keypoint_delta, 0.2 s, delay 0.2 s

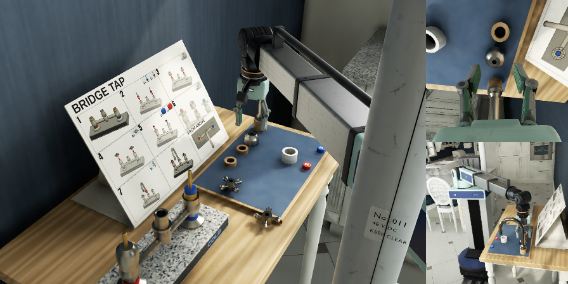R 104 647 1073, 0 100 0, -94 0 33, 56. Camera 724, 0 55 83, 100 0 0

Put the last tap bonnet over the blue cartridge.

R503533495
